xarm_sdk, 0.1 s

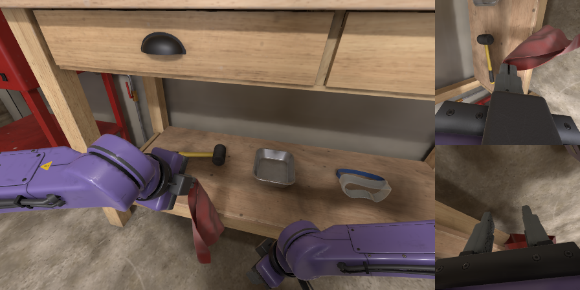R 387 -47 293, 21 27 -94, -78 63 1, 45. L 433 135 523, 68 -16 -71, -69 17 -70, 2. Base. Head 10 35. Camera 137 15 836, 81 14 -57, 18 -98 0
right.set_servo_cartesian([387.4, -46.9, 293.0, 179.5, 20.0, -129.2])
right.set_gripper_position(409)
left.set_servo_cartesian([433.1, 134.8, 522.7, -135.3, 0.1, -103.6])
left.set_gripper_position(14)
base.move(0.0, 0.0, 0.0)
head.move(10.1, 34.9)

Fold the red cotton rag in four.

right.set_servo_cartesian([387.4, -46.9, 293.5, 179.5, 20.0, -129.2])
left.set_servo_cartesian([433.1, 134.8, 523.2, -135.2, 0.1, -103.6])
left.set_gripper_position(0)
base.move(-0.1, 0.0, 0.0)
